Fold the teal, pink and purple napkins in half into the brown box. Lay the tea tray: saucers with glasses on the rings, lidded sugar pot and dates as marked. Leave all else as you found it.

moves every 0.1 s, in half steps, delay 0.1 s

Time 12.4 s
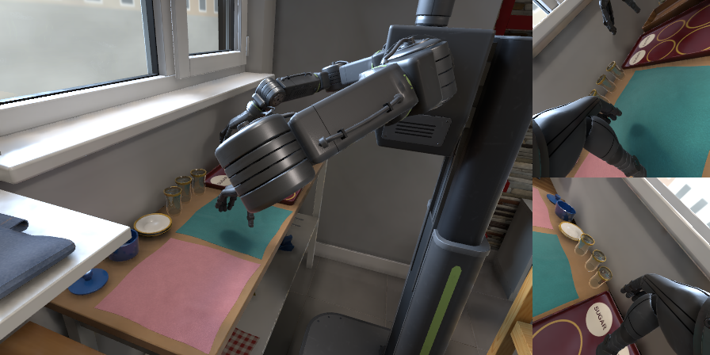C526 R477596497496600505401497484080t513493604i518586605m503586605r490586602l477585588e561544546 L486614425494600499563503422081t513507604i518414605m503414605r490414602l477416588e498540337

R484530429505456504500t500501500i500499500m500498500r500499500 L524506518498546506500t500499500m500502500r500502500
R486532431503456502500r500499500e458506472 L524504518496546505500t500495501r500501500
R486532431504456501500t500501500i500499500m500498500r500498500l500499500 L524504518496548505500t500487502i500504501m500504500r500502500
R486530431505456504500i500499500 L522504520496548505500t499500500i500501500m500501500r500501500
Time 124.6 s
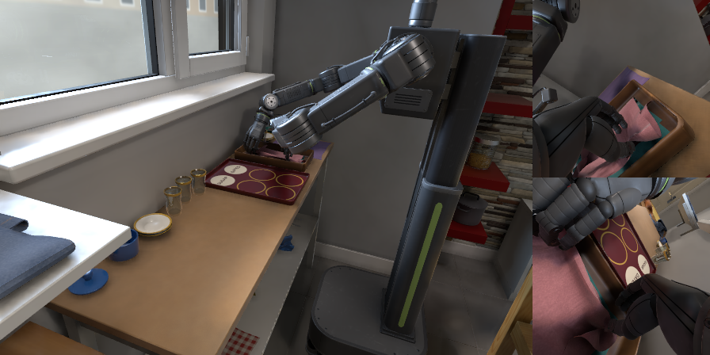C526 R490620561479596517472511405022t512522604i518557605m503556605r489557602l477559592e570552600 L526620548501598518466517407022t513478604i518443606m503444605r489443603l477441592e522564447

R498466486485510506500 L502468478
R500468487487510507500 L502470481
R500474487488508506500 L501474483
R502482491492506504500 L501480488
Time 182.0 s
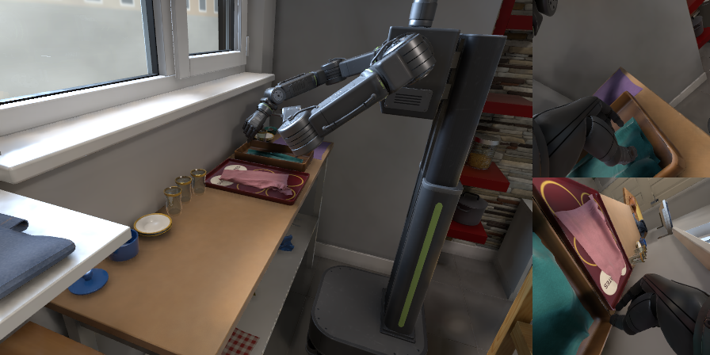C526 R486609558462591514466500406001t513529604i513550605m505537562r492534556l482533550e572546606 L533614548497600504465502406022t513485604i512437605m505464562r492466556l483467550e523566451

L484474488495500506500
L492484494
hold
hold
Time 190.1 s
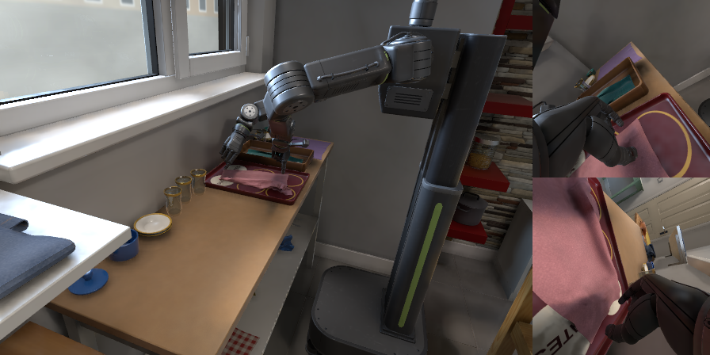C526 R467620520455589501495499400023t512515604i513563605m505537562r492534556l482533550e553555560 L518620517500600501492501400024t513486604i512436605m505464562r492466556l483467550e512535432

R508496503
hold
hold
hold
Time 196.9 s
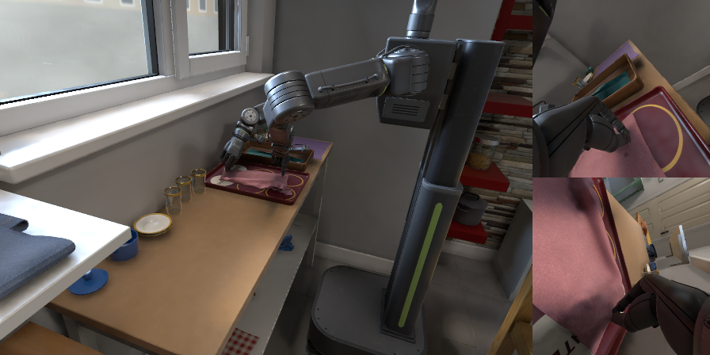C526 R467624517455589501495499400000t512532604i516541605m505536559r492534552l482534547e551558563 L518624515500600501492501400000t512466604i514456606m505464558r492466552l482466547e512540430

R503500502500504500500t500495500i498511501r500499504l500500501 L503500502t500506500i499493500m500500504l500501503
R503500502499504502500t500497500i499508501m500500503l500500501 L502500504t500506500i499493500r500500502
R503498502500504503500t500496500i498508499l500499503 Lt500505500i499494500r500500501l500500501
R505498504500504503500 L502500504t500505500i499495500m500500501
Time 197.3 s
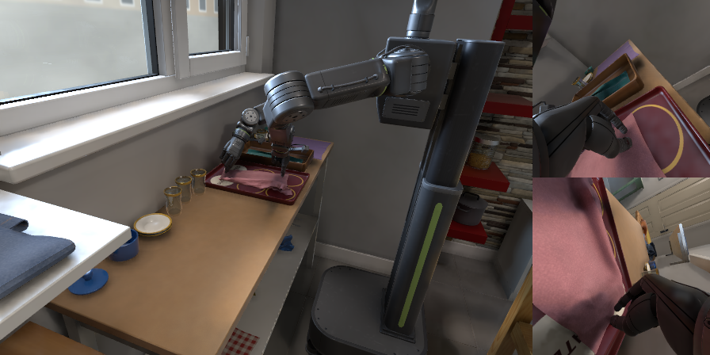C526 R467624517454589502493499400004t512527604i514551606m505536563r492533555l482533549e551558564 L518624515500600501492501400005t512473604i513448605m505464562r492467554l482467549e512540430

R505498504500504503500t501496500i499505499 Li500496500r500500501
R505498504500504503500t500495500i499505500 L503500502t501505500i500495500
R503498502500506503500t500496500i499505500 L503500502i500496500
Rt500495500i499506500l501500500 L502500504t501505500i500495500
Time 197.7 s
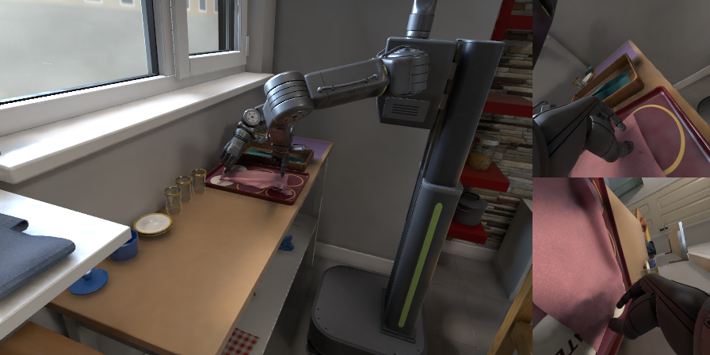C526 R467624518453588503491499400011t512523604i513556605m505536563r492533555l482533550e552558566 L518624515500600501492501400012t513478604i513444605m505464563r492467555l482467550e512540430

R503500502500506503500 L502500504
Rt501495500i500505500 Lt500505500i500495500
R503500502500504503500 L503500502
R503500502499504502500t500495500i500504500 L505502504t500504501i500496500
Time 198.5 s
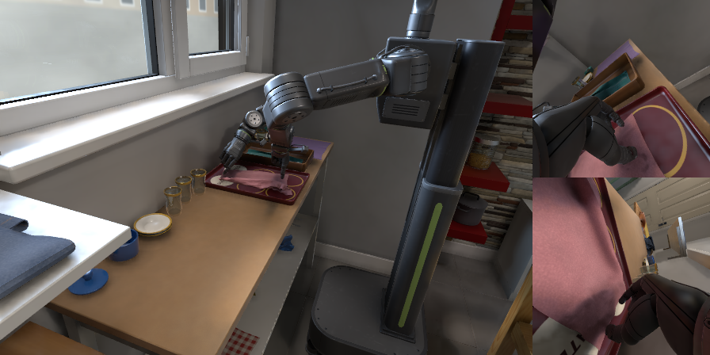C526 R467625518452588505487499401023t512515604i512564605m505536563r492533555l482533550e552558566 L518625516500600501493501400023t513485604i513436606m505464563r492467555l482467550e512541431

R504512501 L504514501
R504510501
hold
L502502501
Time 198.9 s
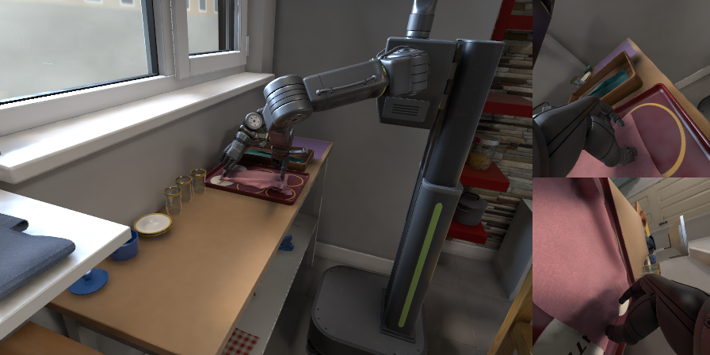C526 R467627519452588505487499401023t512514604i512565605m505536563r492533555l482533550e552560565 L518627516500600501492501400023t513485604i513436606m505464563r492467555l482467550e512542431

hold
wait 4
R503500500 L504500501
L504502501
R502502501
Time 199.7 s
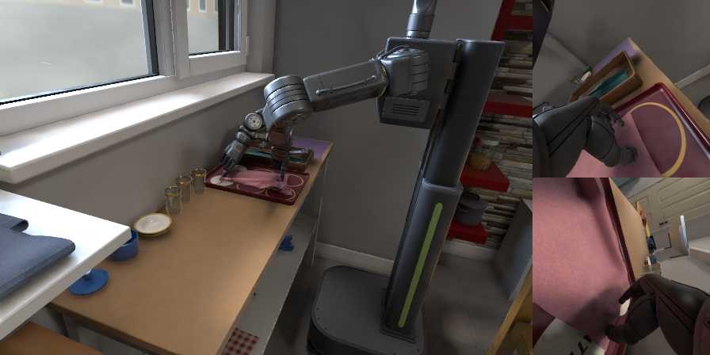C526 R467628518452588505487499401023t512514604i512565605m505536563r492533555l482533550e552560564 L518627516500600501492501400023t513485604i513436605m505464563r492467555l482467550e512542432

R502502501
L502502501
Rt501500501
R503500502t501503501i500498500 Lt501497501i500503500
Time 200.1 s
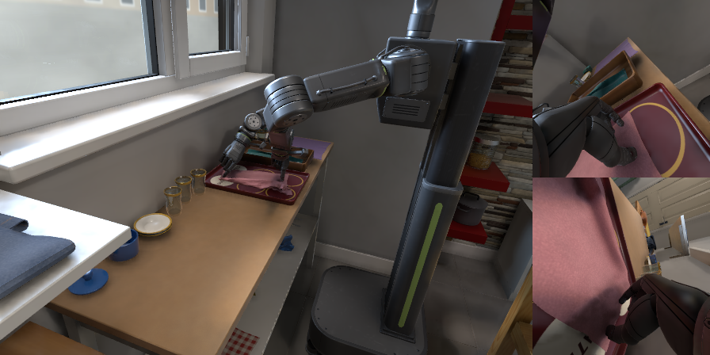C526 R467628518452588506487499401023t512514604i512565605m505536563r492533555l482533550e552560563 L518628516500600501493501400023t512485604i513436605m505464563r492467555l482467550e512542432

Rt501505500i500495500 Lt501495501i500505500
Rt501505500 L503504500i500505500
R502502501t501505500i500496500 Lt501494500i500506500
Ri500495500 L503502500t501493500i500505500
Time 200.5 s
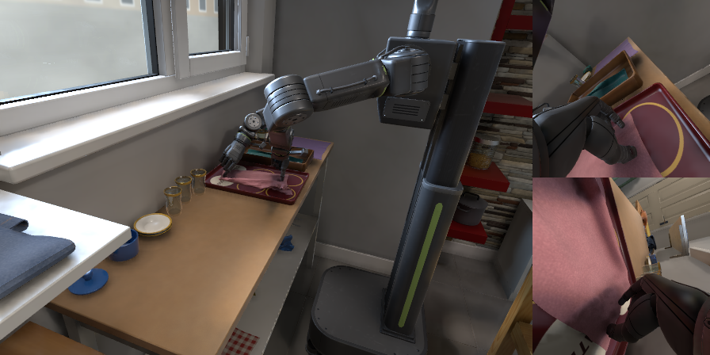C526 R467628518452588506487499401018t511518604i512561605m505536563r492533555l482533550e552560563 L518627516500600501492501400018t512483605i513441606m505464563r492467555l482467550e512542432

Rt501505500 Lt501493500i500506500
Rt502505500i501495500 L502502501t500493499i500506500
Rt502506500i501495500 Lt500493499i500506500
Rt502506500i501494500 Lt500493500i500506500
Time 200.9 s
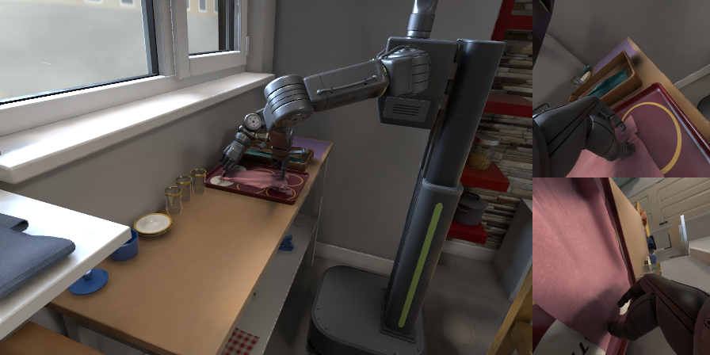C526 R466628518452588505487499401012t511522605i512558606m505536563r492533555l482533550e552560563 L518627516500600501493501400008t512476605i513448606m505464563r492467555l482467550e512542432

R505502504t502505500i501494500 Lt500495500i501507500
R505502504t502505500i501493500 Lt500495500i501507500
Rt501505500i501492500 Lt500494500i501507499
Rt501505500i501491499 Lt500494500i501508498
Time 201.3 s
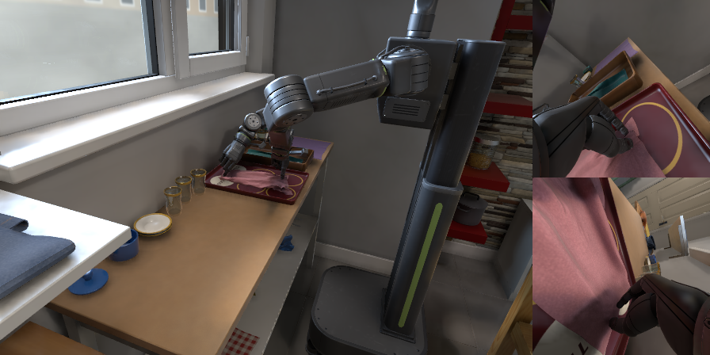C526 R467627518452588505487498401005t512527605i512554607m505536563r492533555l482533550e552560563 L518627516500600501493501400000t512471605i514454606m505464563r492467555l482467550e512542432

Rt500505500i501489499 Lt500493500i501507498
Rt500505500i501490499 Lt501494499i501503499
Rt500505500i501490498 Lt501488496i502510496m500500499r500499499
Rt500506500i501490498 Lt502481493i503518493m500500497r500500498l501500498
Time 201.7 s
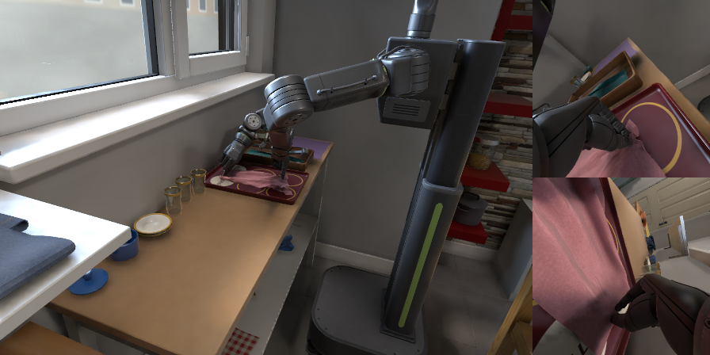C526 R467627518452588505487498401000t512532605i513547606m505536563r492533555l482533550e552560563 L518627516500600501493501400000t512469606i514456606m505464563r492467555l482467550e512542432

Rt500506500 L502502501t503477490i504521490r500500497
Rt501507499i501496499 Lt503475490m500500497
R503502502t502509496i502491497m500500499 Li504520490m500500497r500500498l500500498
Rt502517493i503483493m500500497r500500498l500500498 Lr500500498
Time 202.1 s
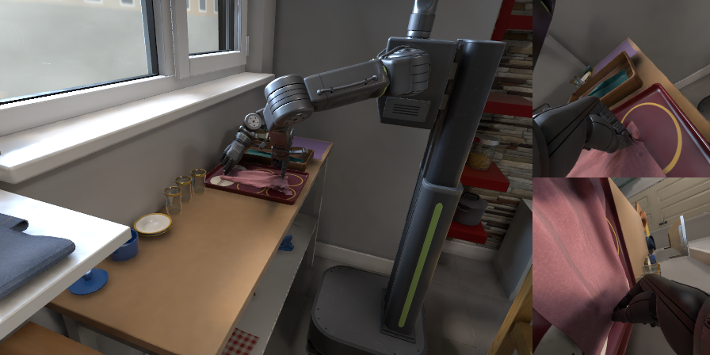C526 R467627518452588505487499401000t512535606i514544606m505537563r492533555l482533550e552560563 L518627516500600501493501400000t512469606i514458605m505464559r492466552l483467548e512542432

Rt503522491i504478490 Lm500500497r500500498l500500498
Rt503521492m500500497r500500497 Lr500500498l500499498
Rm500500497l500500498 Lm500500497r500500498
Rr500500498 L502502501r500499498l500499498
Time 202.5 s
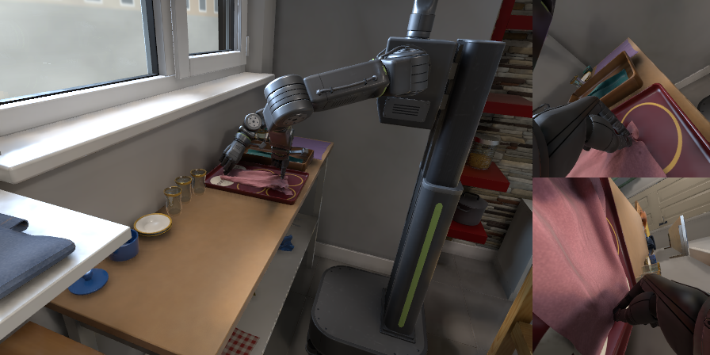C526 R467628518452588505487499401000t508537605i514540605m505537558r492533552l482533547e552560563 L518627516500600501493501400000t512469606i514458605m505463555r492467549l482466545e512542432

Rm500500497r500500498l501500498 Lm500499498
Rt507522492i504481490r500500498l501501498
Rm500500497r500500498 Lm500499499r499499499l500499499
Rr500500498l500500498
Rm500500498r500501498l500500498
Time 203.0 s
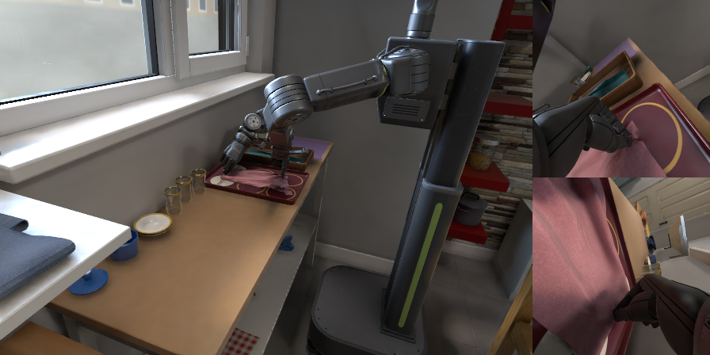C526 R467628518452588505487499401000t508537605i514540605m505538556r492533550l483534545e552560563 L518627516500600501493501400000t512469606i514458605m505462553r492465548l482465543e512542432

Rm500500498 Lr500499499
Rm500500498l500501499
R503498502r499501499 L502500501
R503494502 L503496500
R503488502l500501499 L501490498
R504480501r500501499 L501482498
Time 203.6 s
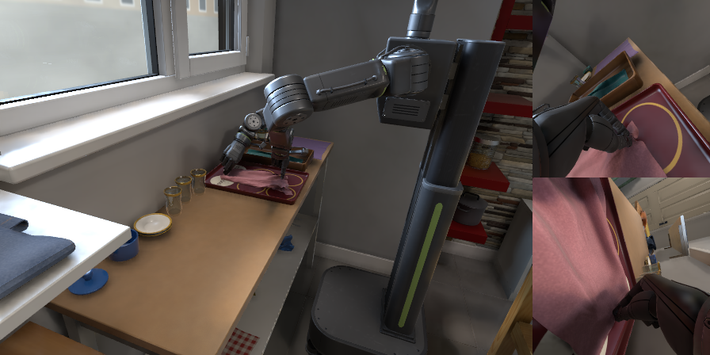C526 R467627518453588505487499401000t507537605i515540604m505540555r491535548l482535543e552560564 L518627516500600501493501400000t512469606i514458605m505462553r492464547l482465543e512542431

R506474499 L502476497
R507470498r500501500 L504472498
R507470498r500501500 L505472496
R506470499 L502472497
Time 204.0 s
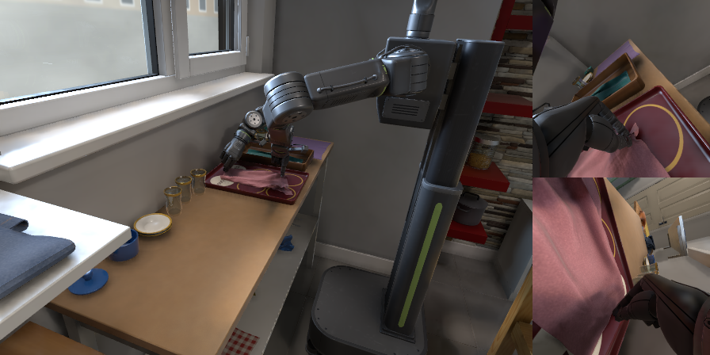C526 R467624518452588506486499401000t507538604i515539604m505540555r492536547l482536542e552557567 L518623516500600501493501400000t512469606i514458605m505462553r492464547l482465543e512539430

R506468499t506499500i500503501m500498500r500500501l500499502 L502472497
R507468498t505498500i500504501m500497502r500499504l500498504 L502472497
R506470499m500497504r500498506l501498505 L504474498
R506476499t504504498i501497499m500499504l501499504 L504478498
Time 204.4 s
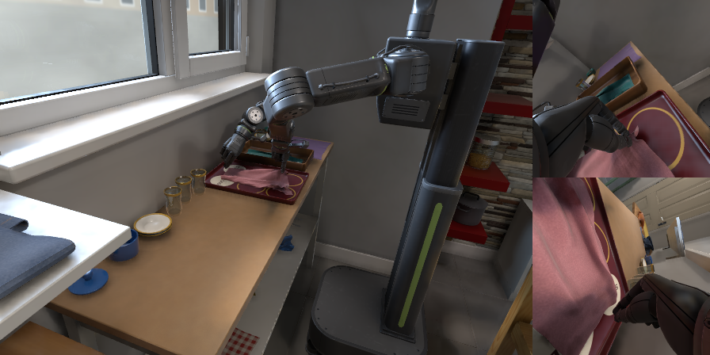C526 R467620518452588506486499401000t508536605i515543605m505537556r492535550l482534545e551554570 L518619515500600501492501400000t512469606i514458605m505462553r492464547l482465543e512536428

R506482499t503506498i501495499m500500502r500500502l500500502 L503484500
Rm500500499r500500499l500500499
Rt503504499
hold
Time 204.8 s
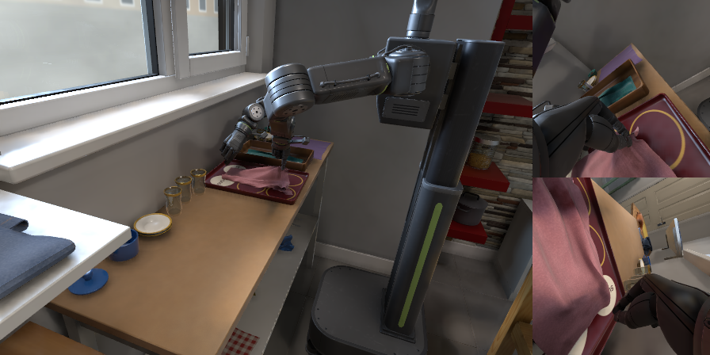C526 R467617517452588505487499401000t509536604i516541605m505536558r492534552l482533547e551553571 L518617515500600501492501400000t512469606i514458605m505462553r492464547l482465543e512535428

Ri500497499
hold
Rt503503499i501498499
Rt503502499i501499500m500500501l500500501
Rt503504498i501498499r500500501
hold
R503500502499502502500t502501500i500499500m500500501r500500501
R506502505t502496501i499503501m500500502r500500502l500500501
R508504509500506500500t502491501i499509501m500500503l501499502
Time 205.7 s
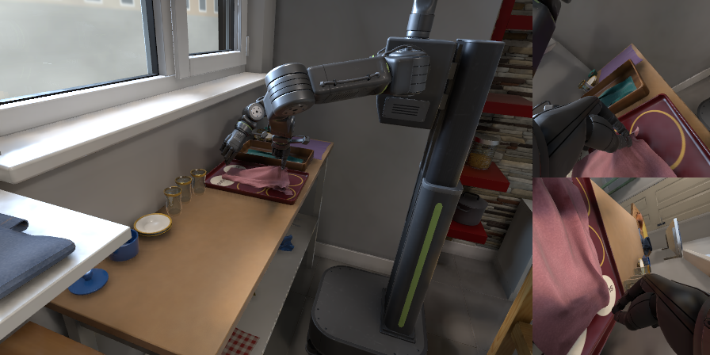C526 R467617518452588505486499401000t509536603i517542605m505536559r492534553l482533547e551553572 L518617515500600501492501400000t512469606i514458605m505462553r492464547l482465543e512535428

R510504510500506500500t502494500i499506500m500500503r500500502
R510506513498508499500t501492500i498509500r500500502l500500502
R511506511498508499500t501497500i499503500
R510508513498508499500t501494500i498507500
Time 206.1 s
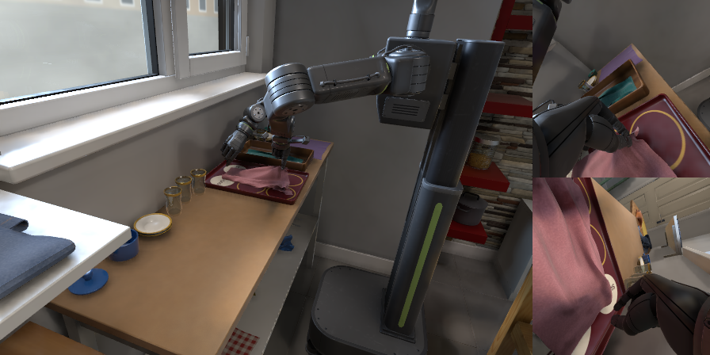C526 R468618519453588507483498401003t511528604i515551606m505536562r492534555l482533550e552553574 L518617515500600501492501400000t512469606i514458605m505462553r492464547l482465543e512535428

R510508513498508499500t501497500i499503499
R510508513498508499500t500494500i498506499
R510506513498508499500t500497500i499503500
R510506513500508500500t500494500i499506500e500492510
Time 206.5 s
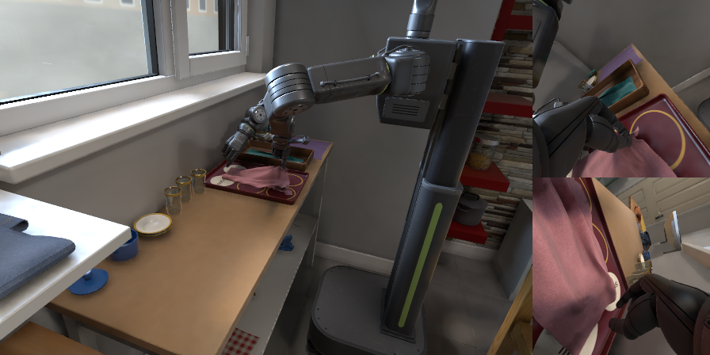C526 R469620521454588508478497402012t512522604i513557605m505536563r492534556l482533550e552553576 L518617515500600501492501400000t512469606i514458605m505462553r492464547l482465543e512535428

R510508513500508500500e500490510
R510508513500508500500t500494500i499506500 L503498500
R510508513498508499500t501497500i500503500
R511508511498506499500t501495500i500505500
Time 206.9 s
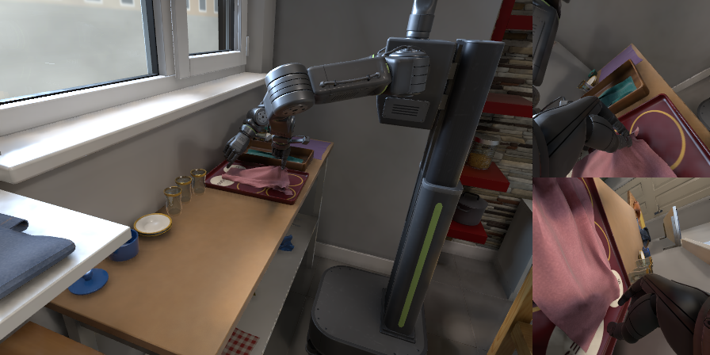C526 R470621523454588510475498403020t512517604i513562605m505536563r492534556l482533550e552551577 L518617515500600501492501400000t512469606i514458605m505462553r492464547l482465543e512535428

R511508511498506499500i500503500
R510510510498506499500t500495500i500504500
R508512509500506500500
R508518506
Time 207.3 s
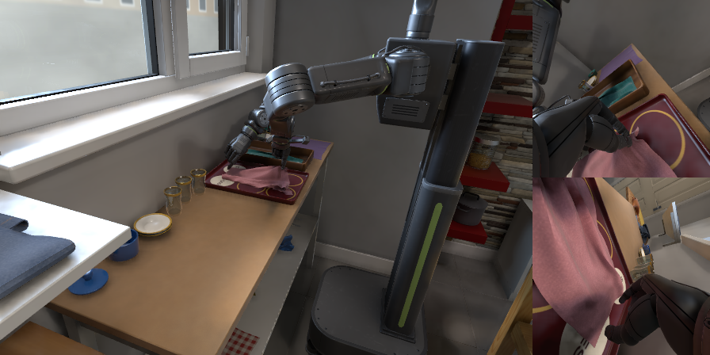C526 R471623525455589511471497404027t513512604i513567605m505536563r492534556l482533550e553551578 L518617515500600501492501400000t512469606i514458605m505462553r492464547l482465543e512535428

R508522503500502500500
R504520501
R504516501
hold
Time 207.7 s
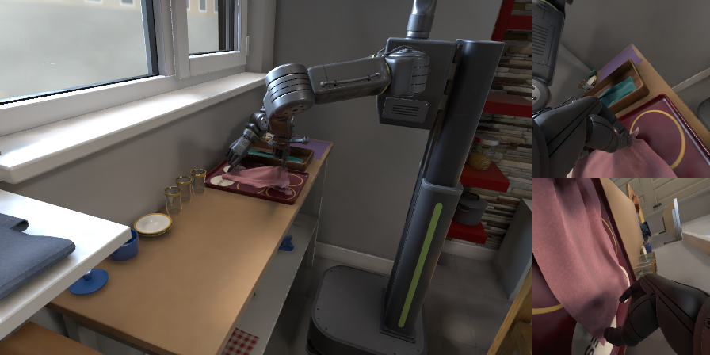C526 R472627525456589511470497405028t513511604i513567605m505536563r492534556l482533550e553554578 L518617515500600501492501400000t512469606i514458605m505462553r492464547l482465543e512535428

R503504500
hold
hold
R504498501
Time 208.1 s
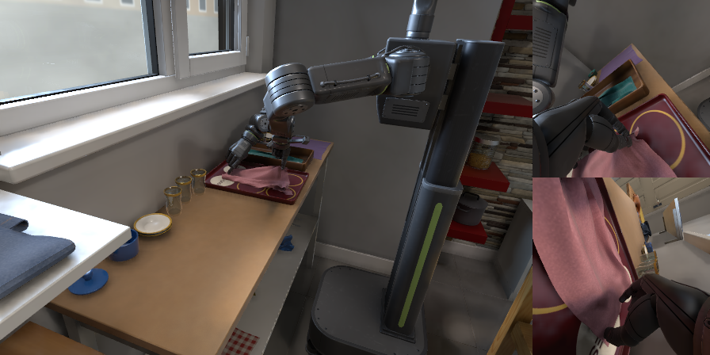C526 R472627525456589511470497405028t513511604i513567605m505536563r492534556l482533550e553555577 L518617515500600501492501400000t512469606i514458605m505462553r492464547l482465543e512535428

hold
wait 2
R503500500
hold
R502502501
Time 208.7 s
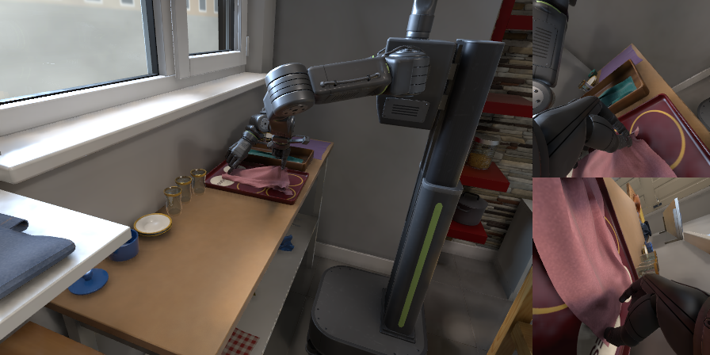C526 R472627525455589511470497405028t512511604i513567605m505536563r492534556l482533550e553555577 L518617515500600501492501400000t512469606i514458605m505462553r492464547l482465543e512535428

R502502501t500501501
hold
hold
L502500501
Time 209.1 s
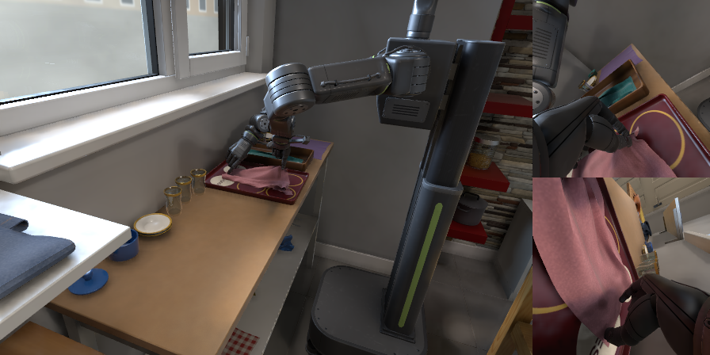C526 R471627525456589511470497405028t511511605i513567605m505536563r492534556l482533550e553555577 L518617515500600501493501400000t512469606i514458605m505462553r492464547l482465543e512535428

Rt502503500i500497500
Rt502505500i500495500
Rt501505500
Rt501505500i500495500
R503502500i500495500
